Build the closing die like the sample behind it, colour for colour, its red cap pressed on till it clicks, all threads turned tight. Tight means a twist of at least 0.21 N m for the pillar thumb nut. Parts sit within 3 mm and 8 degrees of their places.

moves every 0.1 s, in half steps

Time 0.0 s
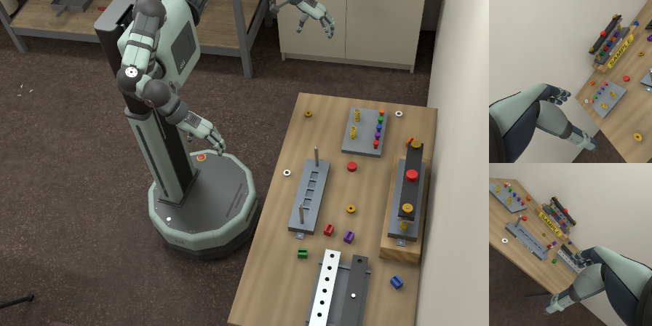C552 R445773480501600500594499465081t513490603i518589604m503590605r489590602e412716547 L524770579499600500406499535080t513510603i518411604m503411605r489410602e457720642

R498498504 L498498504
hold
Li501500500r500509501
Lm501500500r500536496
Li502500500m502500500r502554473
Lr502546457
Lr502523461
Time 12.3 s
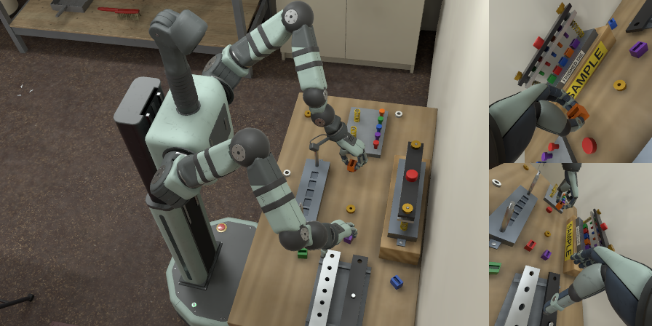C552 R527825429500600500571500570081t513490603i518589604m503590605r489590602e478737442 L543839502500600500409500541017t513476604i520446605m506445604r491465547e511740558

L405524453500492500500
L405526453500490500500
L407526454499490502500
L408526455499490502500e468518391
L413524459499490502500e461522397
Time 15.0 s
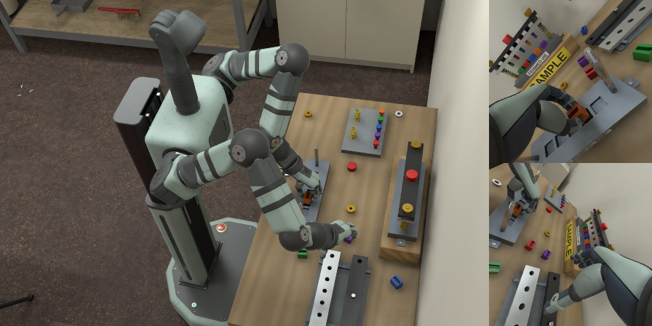C552 R527825428500600500571500570081t513490603i518589604m503590605r489590602e478737442 L511851485490599492403493524018t512475604i520445605m505445605r491464547e506746524

L499508502
L498508504498500504500
L497506501
L497504501
L501502503
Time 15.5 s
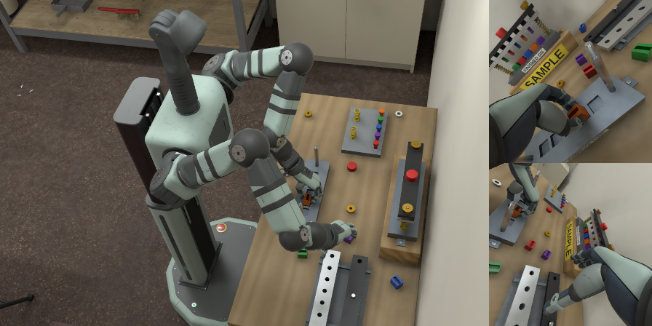C552 R527825428500600500571500570081t513490603i518589604m503590605r489590602e478737442 L510853485487599490403490524018t512475604i520445605m505445605r491464547e508748526

L503502506
L505500507502500496500
L503500506504500493500
L499504502507500486500
L494508499510500480500
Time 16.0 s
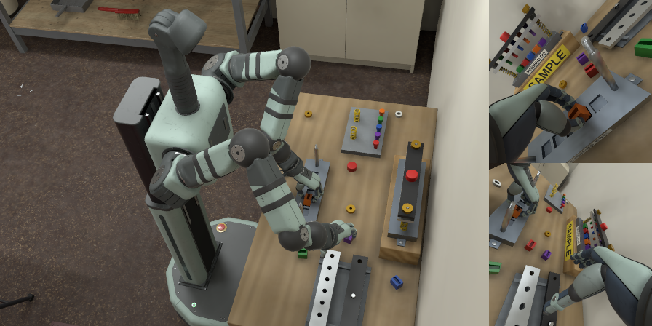C552 R526825429500600500571500570081t513490603i518589604m503590605r489590602e478737442 L511854485495600494403496524018t513476604i520446605m505446605r491464547e506748522

L494508499511500483500e475518449
L494506499509500487500e486522466
L495506502
L495504502e505518494
Le511514501
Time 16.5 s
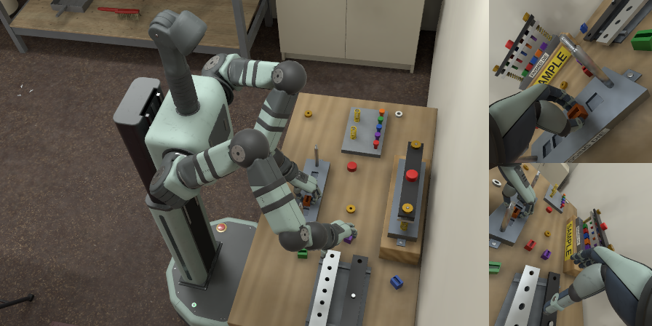C552 R527825428500600500571500570081t513490603i518589604m503590605r489590602e478737442 L510855484503600499403503524018t513476604i520446605m505445605r491464547e503752514

hold
hold
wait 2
Rr500499500
Ri501500500m501500500r500483501
Ri502500500r501456489
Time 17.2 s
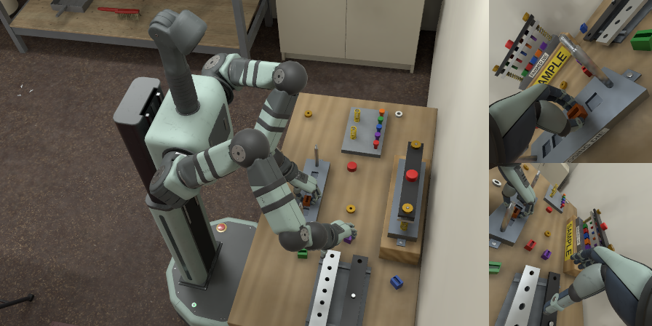C552 R527825428500600500571500570081t513490603i518589604m503590605r489586603e478736442 L510855484503600499403503524018t513476604i520446605m505445605r491464547e503753514

Rm502500500r502446464
Rr502462455
Rr501485464
hold
Rr500500494
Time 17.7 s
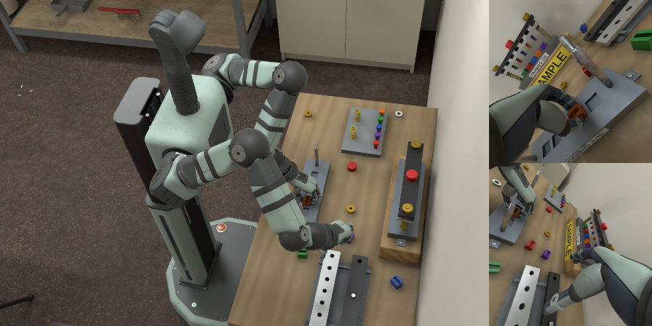C552 R527825428500600500571500570081t513489603i520589604m505590605r491533557e478736442 L510855484503600499403503524018t513476604i520446605m505445605r491464547e503753514

R501500503t500501500i500496501m500498500 Lt500492498i500505498m500503499
R514508498500504500500t500505501i500492501m500495500 Lt500497500i500502500m500501500
R533520492500508500500t500508501i500489501m500492500 Lt500501500i500499500m500499500
R556534484500510500500t500510501i500489500m500490500
R572544479501510498500t500511500i500490500m500489500 Lt500501500i500499500m500499500
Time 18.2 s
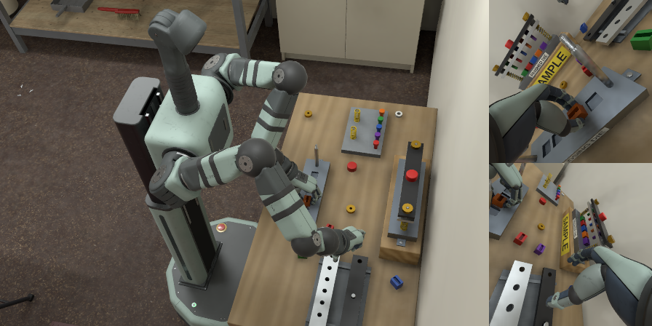C552 R534830426499600500575500567070t513497604i520578606m505582605r491533555e482742439 L510855484503600499403503524020t513477604i520444605m505444605r491464547e503753514

R577546477499510497500t500511500i500489500m500488500 Lt500501500i500499500m500499500
R579546478498512499500t500512500i500489500m500488500 Lt500503500i500497500m500497500
R578546480498512499500t500507500i500496500m500489500 Lt500508500i500493500m500494500r500501502
R577546477499510497500t500505500i500496500m500495500 L498496504t500506500m500494500r500501504
R575546478501510498500t500504500m500496500 L498478504498502499500i500495500r500502505
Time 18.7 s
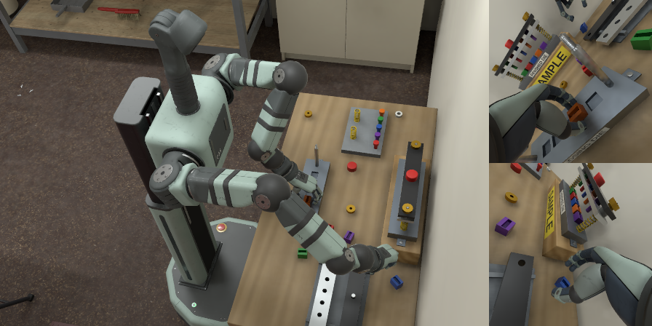C552 R558845419500600500581500559042t513511604i520566606m505566605r491533555e488762428 L510855485502600499403503524033t513484604i520438605m505438605r492465550e503753514

R569544480500512500500t500504500 L502458505500504500500t500502500r500501505
R551532484498510499500t500501500m500499500 L514444521500516500500r500501504
R532518490499508497500t500506499i500496499m500496499 L528438537500528500500r500500503
R514504498499506497500t500501500i500499500m500499500 L539442554500532500500
R503498504t500503500i500499500m500498500 L549452566500532500500e542488679
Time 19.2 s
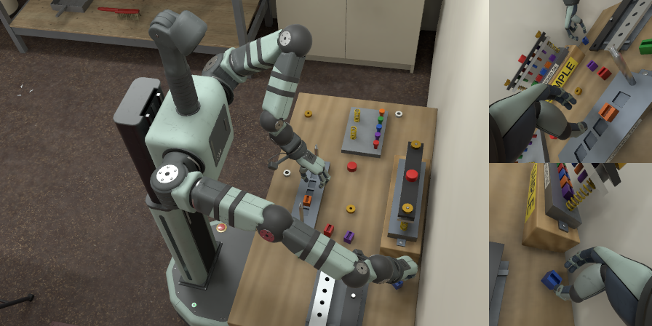C552 R569852415500600501585500553034t513516604i520562605m505562605r491533555e488783421 L516841491502600499409502541035t512485604i520437605m505437605r492466555e508741537

Rt500499500i500502500m500501500 L554460571500532500500e533514697
Rm500501500 L559464573502534501500
R495498502 L561468574502534501500
L558472575501534498500
L560474576501534498500
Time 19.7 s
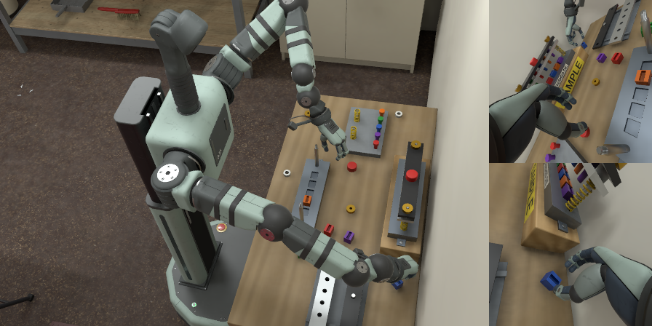C552 R570852416500600500585500552036t513515604i520564605m505563605r491533555e488783420 L533832513501600498428502570035t512485604i520437605m505437605r492466555e508748587

L560476576503534499500
L561480574503534499500
L559482573503534499500
L556482570503534499500
L551484567502534501500
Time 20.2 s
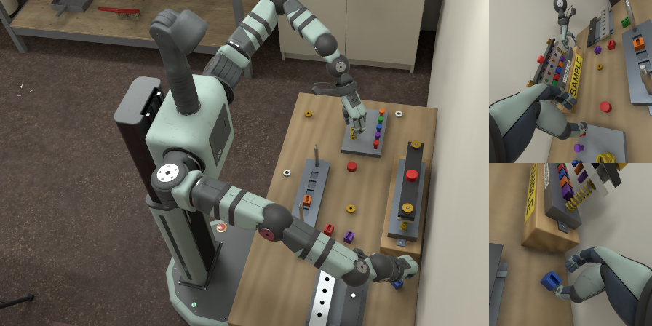C552 R570852416500600500585500553036t513515604i520564605m505563605r491533555e488784420 L550826533500600499454501589035t512485604i520437605m505437605r492466555e498757607

L544488559502534501500e504508502
L537490546503530499500
L523492530503524499500
L509496514501516498500
L501498503500508500500
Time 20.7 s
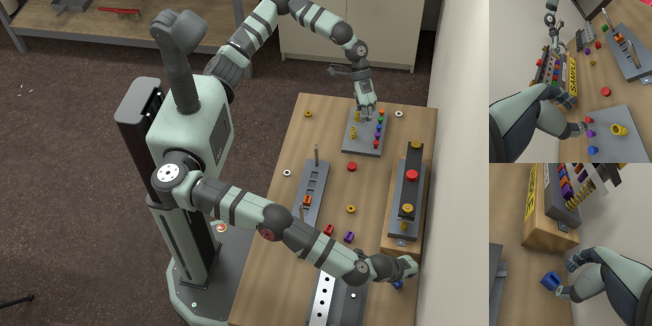C552 R570852416500600500585500553036t513515604i520564605m505563605r491533555e488783420 L558825542500600499475501597035t512485604i520437605m505437605r492466555e499757606

hold
hold
hold
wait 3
R492498503 L496498498
hold
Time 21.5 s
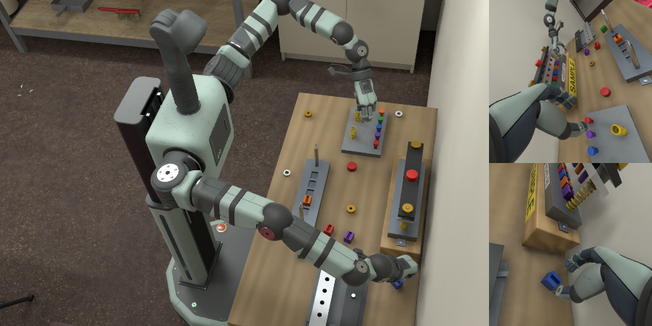C552 R569852416500600500585500553036t513515604i520564605m505563605r491533555e488783421 L557825542500600500476500597035t512485604i520437605m505437605r492466555e500757606

L496498498
hold
hold
R493518501
R491538500500498500500
R491540500
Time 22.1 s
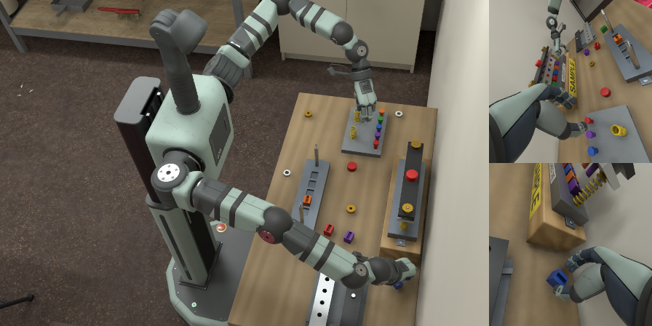C552 R569857416500600500585500553036t513515604i520564605m505563605r491533555e488786420 L557825542500600499476500597035t512485604i520437605m505437605r492466555e500757606

R494530499
R495516502
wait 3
R495498502
hold
hold
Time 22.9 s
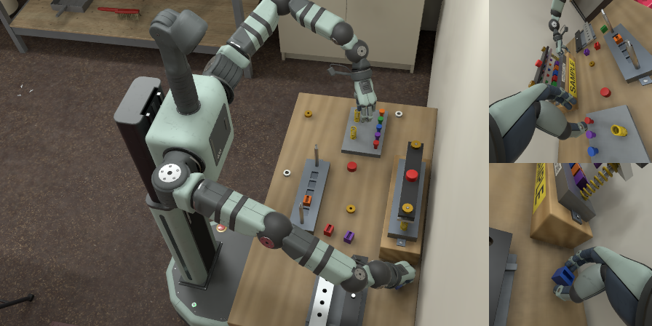C552 R569860416500600500585500553036t513515604i520564605m505563605r491533555e487791420 L557825542500600500476500597035t512485604i520437605m505437605r492466555e500757606

hold
Rt500503500i500497500m500497500
Rt500507500i500494500m500495500
Ri500491500
Rt500504500i500496500m500495500
Rt500503500i500496500m500495500
Rt500503500i500497500
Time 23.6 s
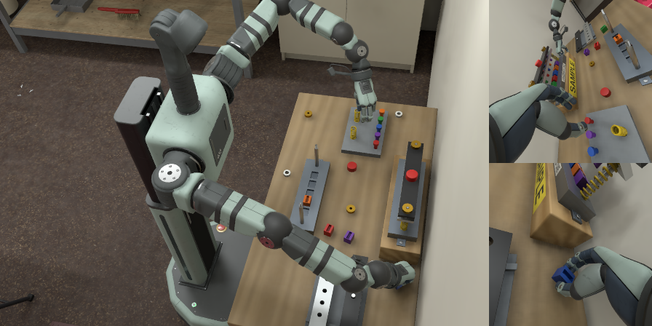C552 R569860416500600500585500553022t513521604i520556605m505556605r491533555e487791420 L557825542500600500476500597035t512485604i520437605m505437605r492466555e500757606

Rm500497500
Rt500501500i500499500m500499500
Rt500506499i500498499m500497499r500501499
Rt501512497i499496499m500495498r500500497
Rt501513496i499495498m500494497e501486503
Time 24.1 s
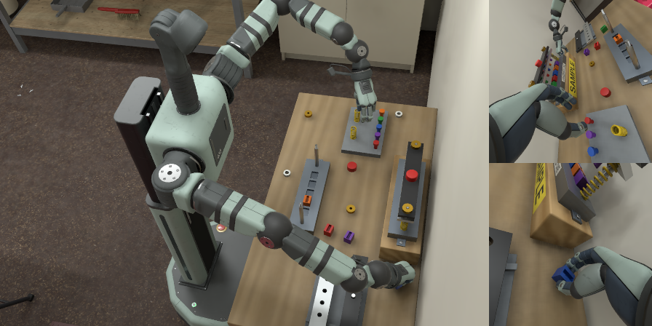C552 R569860416500600500585500553018t513524604i519555605m505554605r491534554e487791420 L557825542500600500476500597035t512485604i520437605m505437605r492466555e500757606

Rt501513496i499493498m500493497r500500498e502474496
Rr500500498e498476495
R494498499r500500498
Rm499493498r500500498e497490489
Rr500500498
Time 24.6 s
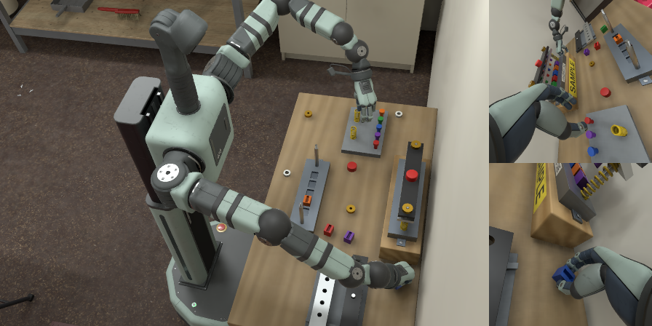C552 R569860416500600501585499553017t513524604i519554605m505554605r491534551e487784418 L557825542500600500476500597035t512485604i520437605m505437605r492466555e500757606

Re495496488
Rr500501498e493500487
Re494504486
R496486500499502502500
R494464503499504502500
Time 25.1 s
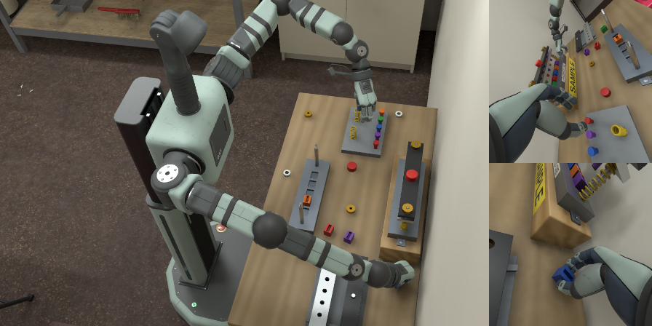C552 R569858416500600500585500553017t513524604i519554605m505554605r491535548e485782415 L557825542500600500476500597035t512485604i520437605m505437605r492466555e499758606

R489440512498510499500t500512497m500494498r500501499e489440487
R477422531501518498500e476410485
R463420553500522500500e472398497
R453434570500524500500t501511497i500495499r500501499e469406504
R444452582500526500500e470422509
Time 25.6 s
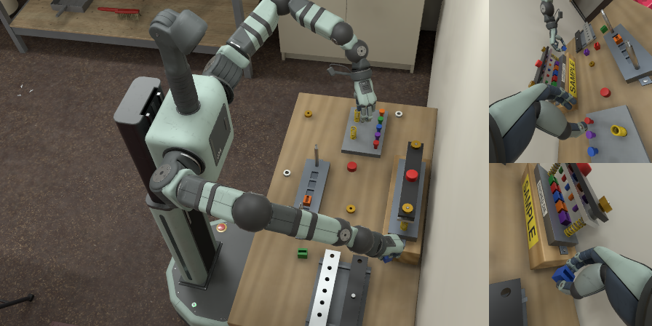C552 R560840429501600500593499536018t513524604i520554605m505554605r491536547e477757412 L557825542500600500476500597035t512485604i520437605m505437605r492466555e500757606

R442468587500528500500e477438518
R441480589500528500500t501510497m500495498
R440488590501526503500
R439494592501526503500t500509498i499496499
R437500591500526500500
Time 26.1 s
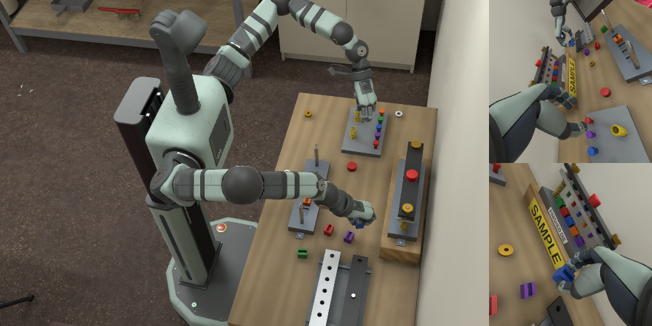C552 R544836453500600500600500510018t513523604i520554605m506554605r491536547e474742420 L557825542500600500476500597035t512485604i520437605m505437605r492466555e500757606

R437502591500526500500
R440506590500528500500t501509498
R441510589502530501500m500496499
R442512587503532499500
R451510574501530498500
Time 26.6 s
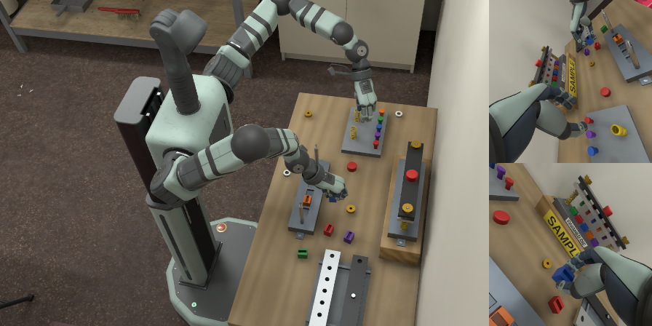C552 R529839475500600500599500485018t513523604i520554605m506554605r491536547e479737445 L557825542500600500476500597035t512485604i520437605m505437605r492466555e500757606

R467506546500522500500t500508498
R483504520502514501500
R493502505t500507498i500497499
R496500498
R497498496500502500500m499496498
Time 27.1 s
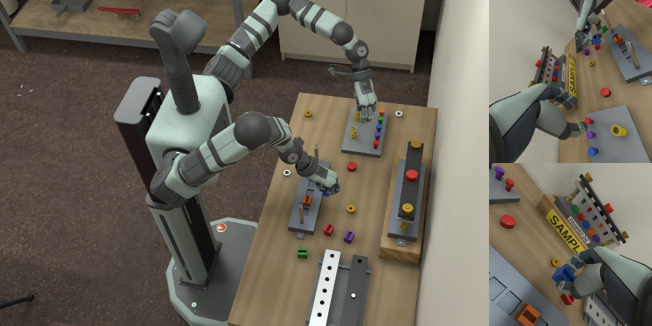C552 R525840482500600500597500474018t513523604i520554605m506554605r491536547e480737455 L557825541500600500476500597035t512485604i520437605m505437605r492466555e500757605

hold
R497498501t501508498i499496499
Rt501510498m500495498
Rt501511497i499495499
hold
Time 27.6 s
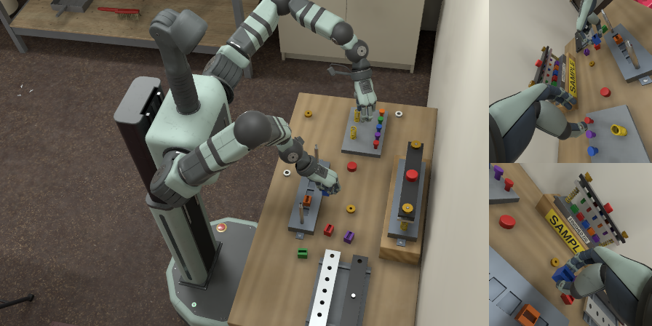C552 R525840482500600500596500473018t513524604i519554605m505554605r491536547e480737455 L557825542500600499476500597035t512485604i520437605m505437605r492466555e500757605

hold
Rt501510497
R499500497t501509498
hold
Rt500509498i500496499
Rt500509498m500496499
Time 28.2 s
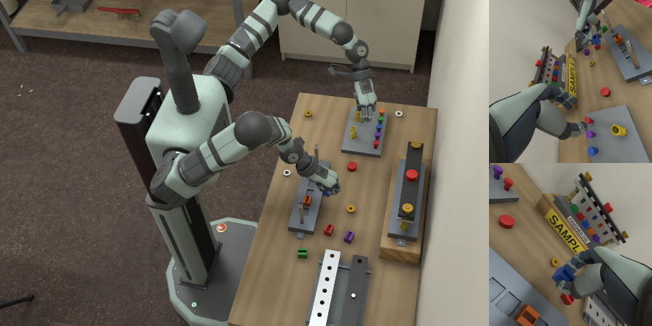C552 R525840482500600500596500473018t513523604i519554605m505554605r491536547e480737455 L557825542500600500476500597035t512485604i520437605m505437605r492466555e500757605

hold
R498498499t500508498
B493505500
B481512500
Rt501507498i500497499 B470519500
